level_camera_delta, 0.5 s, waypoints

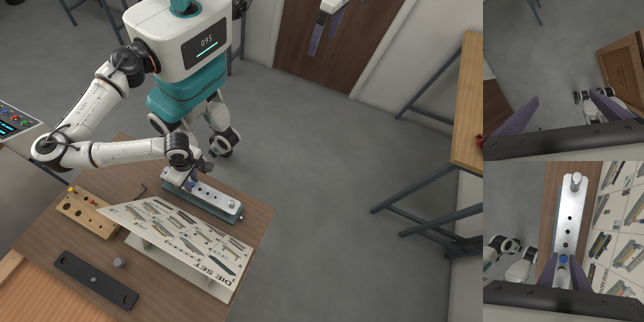R -151 805 341, 0 100 1, -46 1 -89, 30. L 314 565 805, 0 100 0, -64 0 -76, 128. Base. Camera 910, 3 88 48, 100 -4 0

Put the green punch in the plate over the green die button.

R356422488497454492505 B500500500
